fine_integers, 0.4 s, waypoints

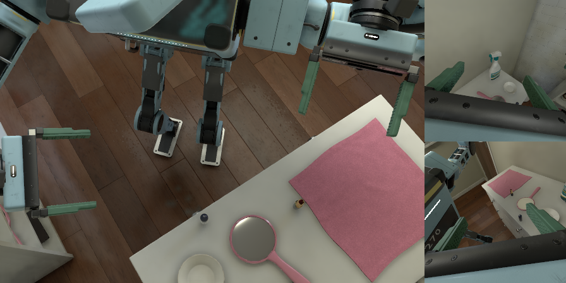R 467 -18 346, -37 84 -40, 93 35 -12, 110. L 348 363 480, 93 -7 -35, -13 -98 -15, 110. Camera 595 221 976, -33 -6 -94, -21 98 1
46693,-1847,34556,-12349,-16308,-6548,11000,34798,36276,48046,-25301,2974,-17622,11000

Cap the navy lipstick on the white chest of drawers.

46679,-1867,39194,-12363,-16294,-6538,11000,34631,36317,52705,-25312,2979,-17609,11000
